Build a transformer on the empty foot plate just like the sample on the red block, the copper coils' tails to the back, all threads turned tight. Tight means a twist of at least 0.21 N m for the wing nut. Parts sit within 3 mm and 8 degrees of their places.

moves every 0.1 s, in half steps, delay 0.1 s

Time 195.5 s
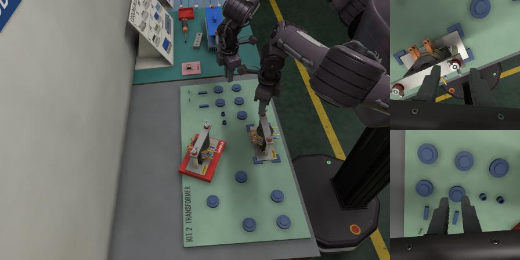C552 R518688455500600500532500405016e570596503 L545686412500600500532500595039e560591343

L501506497500462500500
L504512498500488500500
L504512498
L504512498
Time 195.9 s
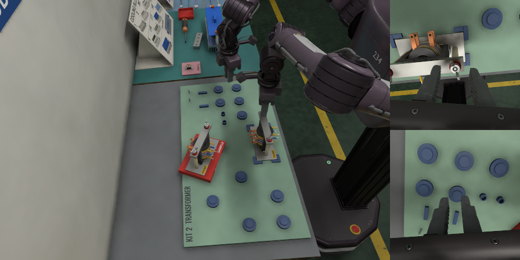C552 R518688455500600500532500405016e570596503 L545689412500600500515500599039e559594343

L502508499
hold
hold
hold
L503498496501500502461
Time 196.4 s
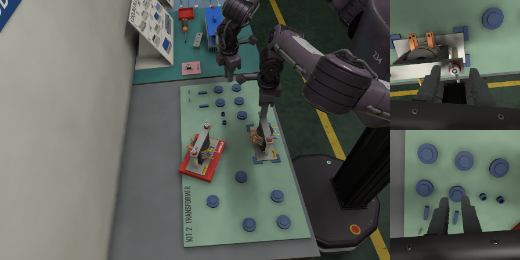C552 R518688455500600500532500405016e570596503 L545690412500600500515500599039e559594344

hold
hold
hold
hold
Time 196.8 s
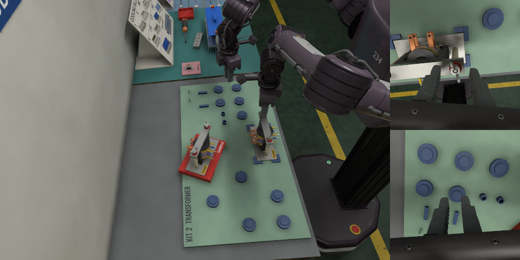C552 R518688455500600500532500405016e570596503 L545690412500600500515500599033e559594343

hold
hold
hold
hold
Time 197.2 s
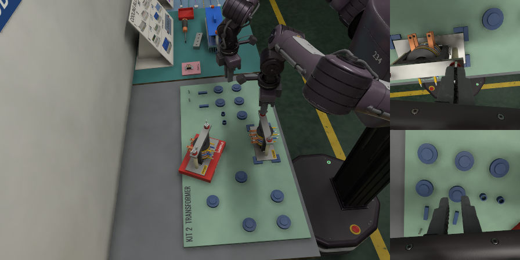C552 R518688455500600500532500405016e570596503 L545690412500600500515500599003e559594343

hold
L502498499500520500500e505490506
L502498499500556500500
L502498499500580500500
L502498499500586500500
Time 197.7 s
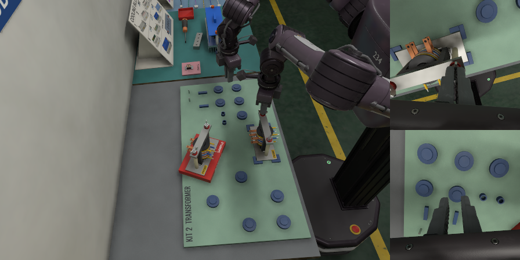C552 R518688455500600500532500405016e570596503 L545690412500600500549500587003e560591344

L502498499500588500500
L502498499500590500500
L502498499500590500500e516474515
L502498499500588500500
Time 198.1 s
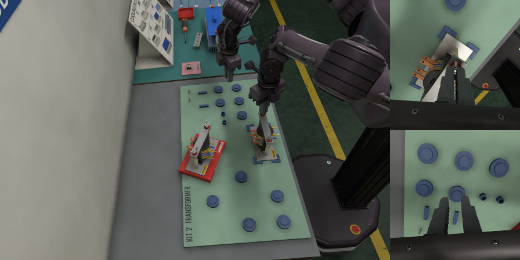C552 R518688455500600500532500405016e570596503 L545690412500600500593500538003e563586346

L502498499500588500500
L504498500500588500500
L504498500500586500500
L504498500500580500500
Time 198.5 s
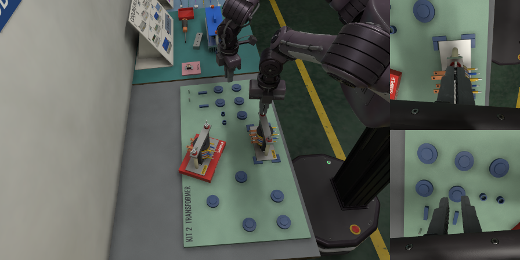C552 R518688455500600500532500405016e570596503 L545690412500600500596500473003e567581349

L504498500500576500500
L504498500500576500500e518480520
L504498500500558500500
L504498500500528500500
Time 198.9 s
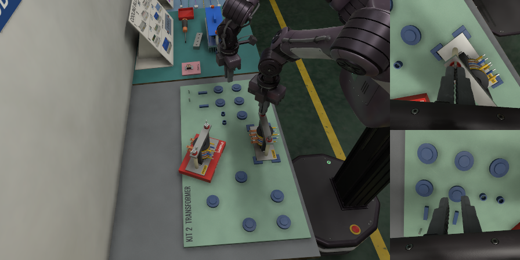C552 R518688455500600500532500405016e570596503 L545690412500600500571500430004e570577352

L504498500500510500500
hold
hold
L504498500500502500512
hold
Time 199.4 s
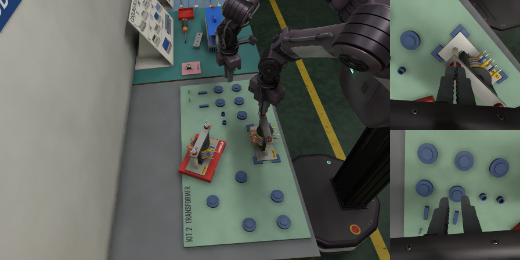C552 R518688455500600500532500405016e570596503 L545690412500600500569500428004e570577352

hold
hold
hold
hold
L502492495
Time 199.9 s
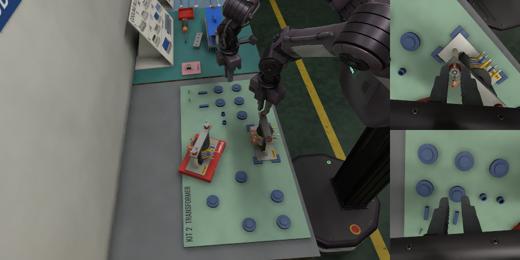C552 R518688455500600500532500405016e570596503 L545690412500600500568500427016e570577352

L502476495
L501464479
L501462451500498500500
L500470425500496500500
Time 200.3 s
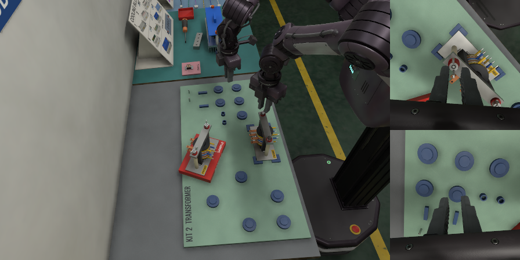C552 R518688455500600500532500405016e569596503 L545684409500600500568500427016e574573346

L498482410
L496492402500498500500
L498500402500496500500
L499506403e509516421
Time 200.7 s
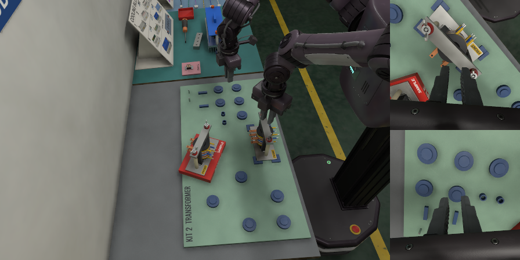C552 R518688455500600500532500405016e569596503 L544681389500600501570501429016e579571330

L499510403499496498500e499538408
L498514402e499552403
L498516402498498501500e506560404
L498516406498496501500e511562411
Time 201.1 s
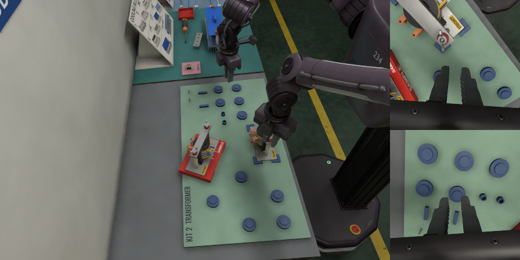C552 R518688455500600500532500405016e570596503 L544684368500600501572500431016e581581308

L498516410e521552426
L498514426498498501500e520542444
L499510447e515532462
L500504471
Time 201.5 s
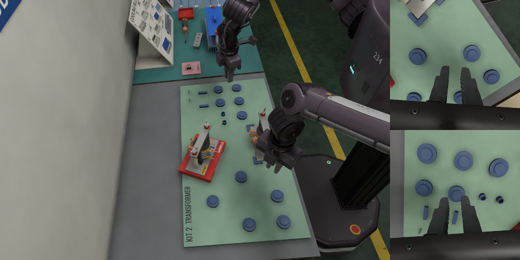C552 R518688454500600500532500405016e570596503 L543687350500600501573500432016e586591294

L502502490
hold
hold
hold
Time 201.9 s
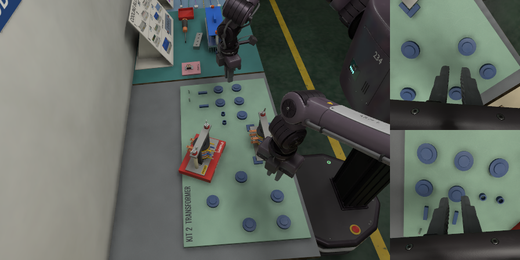C552 R518688455500600500532500405016e570596503 L543688348500600500573500432016e587591293

L502498499
hold
hold
hold
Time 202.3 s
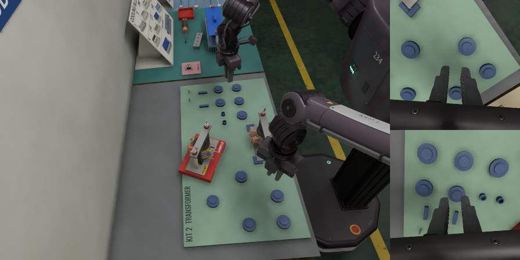C552 R518688455500600500532500405016e570596503 L543688348500600500573500432016e587591293

hold
hold
hold
hold
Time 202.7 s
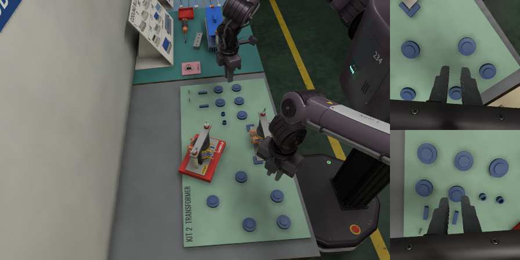C552 R518688455500600500532500405016e570596503 L543688348500600500573500432016e587591293

done
